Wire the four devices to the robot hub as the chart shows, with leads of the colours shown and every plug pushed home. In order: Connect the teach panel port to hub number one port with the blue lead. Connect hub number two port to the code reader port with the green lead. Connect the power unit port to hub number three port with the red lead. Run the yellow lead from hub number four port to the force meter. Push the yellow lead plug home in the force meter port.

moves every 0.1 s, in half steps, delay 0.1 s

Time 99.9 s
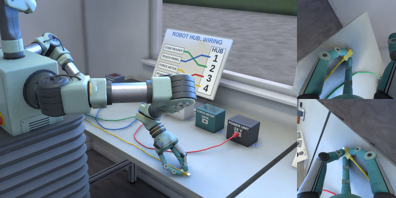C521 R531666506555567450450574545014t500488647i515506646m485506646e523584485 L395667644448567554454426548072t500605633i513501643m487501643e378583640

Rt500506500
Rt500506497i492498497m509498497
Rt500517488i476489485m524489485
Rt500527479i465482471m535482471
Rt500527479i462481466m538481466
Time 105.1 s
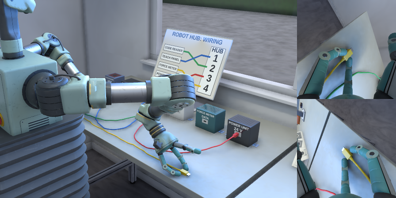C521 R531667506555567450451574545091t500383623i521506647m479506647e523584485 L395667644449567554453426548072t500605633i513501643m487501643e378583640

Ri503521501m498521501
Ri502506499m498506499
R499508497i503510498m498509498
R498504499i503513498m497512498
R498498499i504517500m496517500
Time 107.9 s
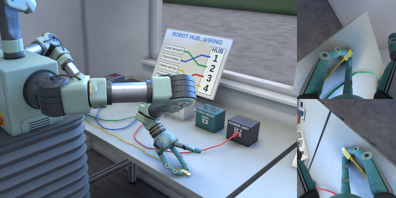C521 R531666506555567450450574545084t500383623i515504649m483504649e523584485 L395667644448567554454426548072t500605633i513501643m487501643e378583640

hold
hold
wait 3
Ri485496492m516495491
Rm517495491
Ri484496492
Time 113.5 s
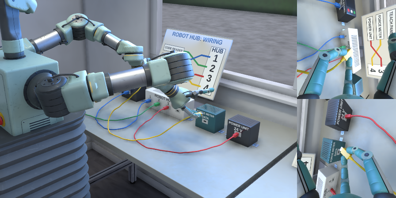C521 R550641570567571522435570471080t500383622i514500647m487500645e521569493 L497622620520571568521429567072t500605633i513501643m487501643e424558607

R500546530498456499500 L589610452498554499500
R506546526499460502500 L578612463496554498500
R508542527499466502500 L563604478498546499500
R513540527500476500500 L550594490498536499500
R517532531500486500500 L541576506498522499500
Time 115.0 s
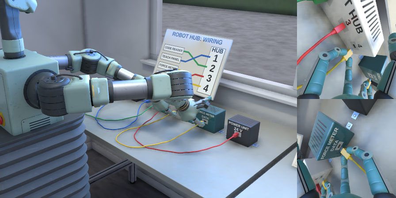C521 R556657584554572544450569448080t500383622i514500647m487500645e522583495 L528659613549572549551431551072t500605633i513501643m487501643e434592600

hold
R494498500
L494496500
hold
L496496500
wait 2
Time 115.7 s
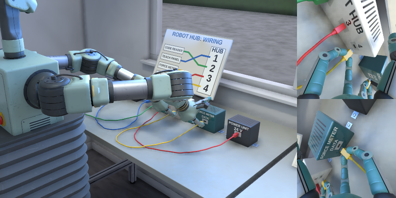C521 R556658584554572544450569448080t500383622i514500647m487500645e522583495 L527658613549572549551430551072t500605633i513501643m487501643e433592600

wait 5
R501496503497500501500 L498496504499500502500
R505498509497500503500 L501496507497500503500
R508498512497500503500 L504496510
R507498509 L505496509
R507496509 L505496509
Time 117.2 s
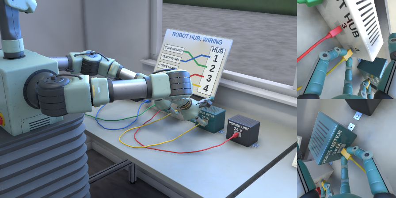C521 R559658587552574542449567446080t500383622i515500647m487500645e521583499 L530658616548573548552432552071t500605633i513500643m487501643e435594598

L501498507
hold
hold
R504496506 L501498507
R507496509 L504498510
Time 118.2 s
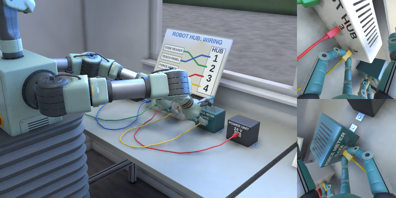C521 R560658589552574542448567446080t500383622i515502647m488501645e520584501 L531658617548574548552432552072t500605633i514498644m487499643e436595596

R504496506 L502498510
R496496498 L498498506
R492498492 L493500501
L493500501502500501500
L493498501
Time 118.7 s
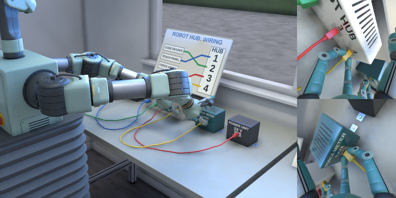C521 R561658589552574542449567446080t500383622i515501647m487500644e520584501 L531658617548574548552432552072t500605633i514499644m487499643e436595596

hold
L495498502
hold
hold
R494494498
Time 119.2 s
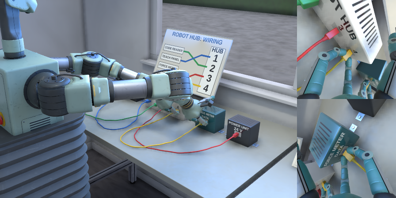C521 R560658589552574542449567446080t500383622i515501647m487499644e521584500 L531658617548574548553432551072t500605633i514499644m487499643e436594597

hold
hold
R497494501
R497494501
hold
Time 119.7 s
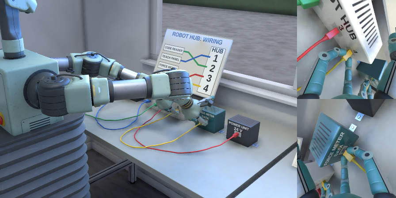C521 R560658588552574542449567446080t500383622i515501647m487499644e520584499 L531658617548574548553432551072t500605633i514499644m487500643e435594597

hold
hold
R498496504
R500496504
R501496507
R503496508
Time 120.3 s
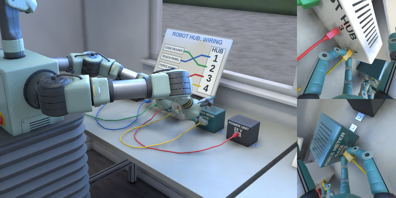C521 R560657588552574542448567446080t500383622i515501647m487499644e520584500 L531658617548574548553432551072t500605633i513499644m487500643e435594597

R504496510
R505496509
hold
hold
R496498498
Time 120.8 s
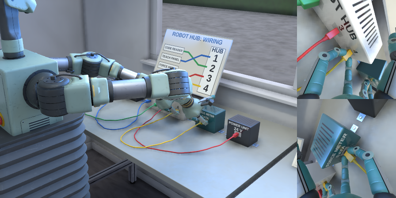C521 R561657589552574542448567446080t500383622i515503647m488501645e520584501 L531658617548573548553432551072t500605633i513499644m487500643e436595596

R492498494
R490498494
hold
hold
hold
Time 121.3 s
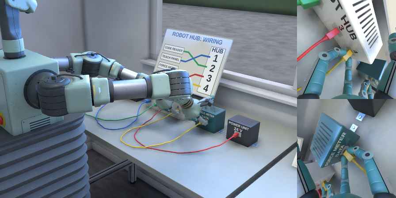C521 R560657589552574542449567446080t500383622i515501647m488500644e520584500 L531658617547574548553432552072t500605633i513500644m487500643e435594597

R494496498
R494498498
hold
hold
hold
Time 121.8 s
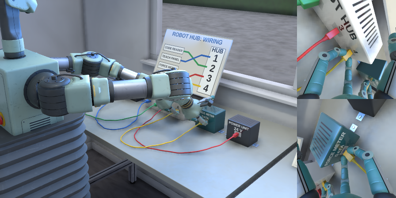C521 R560658589552574542449567446080t500383622i515501647m488499644e520584500 L531658617547574548553432551072t500605633i513500644m487500643e435594597

R496498500
R499498502
R502498505
R505496509e496502516
R507496509e495502517
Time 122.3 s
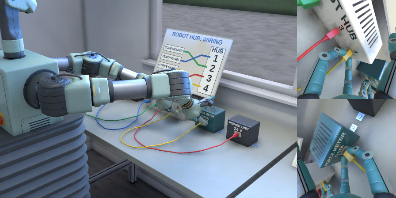C521 R560658589552574542448567446080t500383622i515501647m488500644e520584500 L531658617548573548553432551072t500605633i513500644m487500643e435594597

R507496509e496504516
Re496506514
hold
R498498499
R490498492
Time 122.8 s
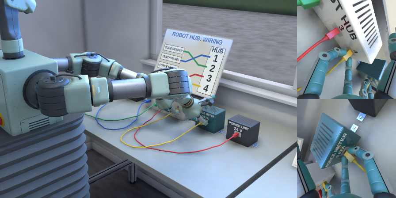C521 R561657589552574542448567446080t500383622i515503647m488501645e520584502 L531658617548573548553432551072t500605633i513500644m487500643e436595596

hold
R492498494
hold
hold
hold
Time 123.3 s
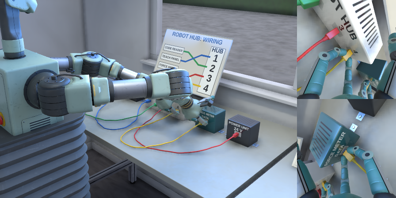C521 R560658589552574542449567446080t500383622i515501647m488499644e520584500 L531658617547574548553432551072t500605633i513500644m487500643e435594597

Ri501502499m499503498
Ri509505499m491505499
hold
Ri509505498m491505498
Ri505506501m491508501
Ri500505501m496507503
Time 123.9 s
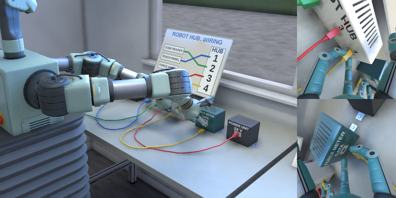C521 R560658589552574542449567446090t500383622i522505646m481503643e520583500 L531658617547574548553432551072t500605633i513500644m487500643e435594597

Ri497505502m499506504
Rm502503503
Ri498502500
hold
Rm501501500
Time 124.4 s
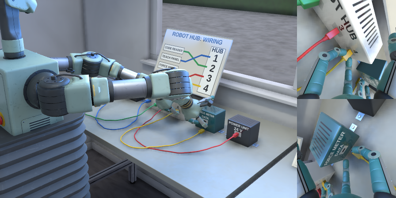C521 R560658588552574542449567446096t500383622i522512647m478512647e520583500 L531658617547574548553432551072t500605633i513500644m487500643e435594597

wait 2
Lt500494506i508495499m492495499
Lt500501500
Lt500504498i509495499m491495499
Lt500506495i509495498m491495498
Li508493502m492492502
Lt500500499i503493504m497493504
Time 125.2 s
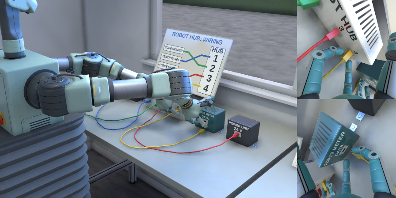C521 R560658589552574542449567446096t500383622i522512647m478512647e520583500 L531659618547574548553432552085t500607632i522495642m478495642e435594597

Lt500501499i500495504m501495504
Li498497503m503498503
Li498499501m502499501
Lm501499501
hold
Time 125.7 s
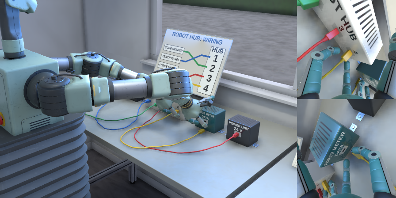C521 R560658589552574542449567446096t500383622i522512647m478512647e520583500 L531658617547574548553432551093t500609630i524487646m476487646e435594597

hold
hold
hold
L494496498
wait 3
Ri491495500m508495500
hold
hold
Rm504498500
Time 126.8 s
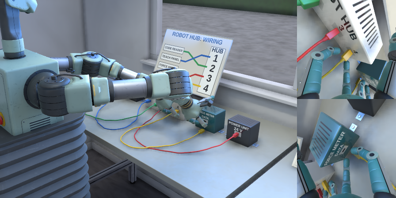C521 R560658589552574542449567446091t500383622i519510647m481511647e520583500 L531658617547574548553432551093t500609630i524487646m476487646e435594597

hold
hold
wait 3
R494498493503498499500 L484480491t500467516i520488500m480488500
R490498487504496500500 L473462482t500461516
R485502479507494499500 L456436471t500466512
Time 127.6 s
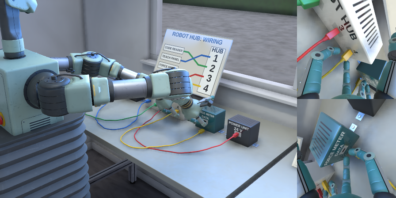C521 R560658589552574543449567446082t500383622i513507647m487508647e520583500 L531658617547574548553432551093t500603635i526485647m474485647e435594597

R482502475508492497500 L444422464t500477503
R482506475510492498500 L434412462t500479501
R485506479510492498500 L428412466t500489500i496502500m504502500
R486510481510492498500 L425414471t500482500i481511497m519511497
R489512485510490498500 L426418476t500495499i501499500m499500500
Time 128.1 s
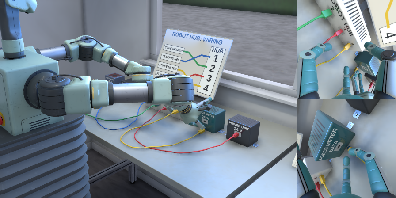C521 R557659584551571549452571448082t500383622i513507647m487508647e523586491 L521644610548573549552432551089t500558647i543475646m457475646e429577607

R491512490507492499500 L432428481t500496500
R492512492504494500500 L443440485t500499500i509494501m491495501
R493510495503498499500 L459456489t500500501i505497500m495497500
R495508496 L472472495t500500499
R498502499 L484486498t500501500
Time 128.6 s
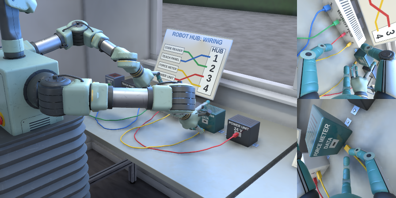C521 R556662582549567556456574449082t500383622i513507647m487508647e523591486 L506627605548573548552432551081t500549647i542476646m458476646e421563613

hold
hold
hold
hold
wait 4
R496504498e499500508
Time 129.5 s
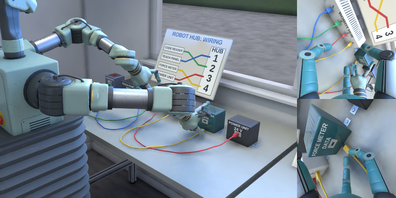C521 R556663582549567556456574450082t500383622i513507647m487508647e523591486 L504626605547574548553432551084t500550647i543475646m457475646e420561613

R497510497 L498498499
R497516497
R496514498 L497496501
R496510500
R496506500
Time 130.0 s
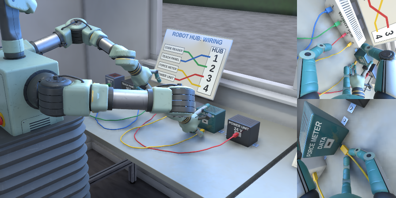C521 R556666581549567556456574450082t500383622i513507647m487508647e523592486 L504626605547574548553432551084t500550647i543475646m457475646e420561613

hold
Ri501502500
Ri501503500m499503500
Ri501504500m499504500
Ri501505501m498505501 L498498499
Ri491498499m508498499
Ri481491488m518491488
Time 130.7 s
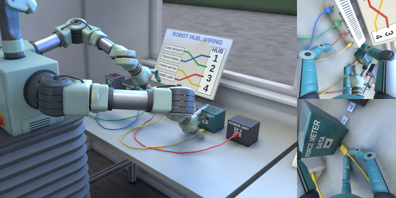C521 R556666582549567556456575450082t500383622i513507646m487507646e523593486 L504626605547574548553432551084t500550647i543475646m457475646e420561613

Ri482491488m518491488
Ri486494490m514494490
Ri488500493m513499493
Ri488501494m513501494
hold
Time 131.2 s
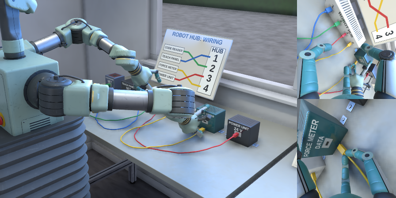C521 R556667581549567556456574450073t500383622i508501643m491501643e523593486 L505626605547574548553432551084t500550647i543475646m457475646e420561613

hold
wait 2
R493488497500502500500
R487476495498504499500
R484462498497508501500
R484456502496512500500
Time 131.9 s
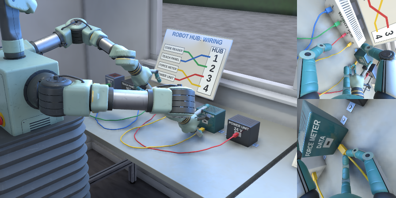C521 R555666581549567556456574450074t500383622i509502643m492502643e523592486 L504626605547574548553432551084t500550647i543475646m457475646e420561613

R490460504
R493472506498506499500
R497484503
hold
hold
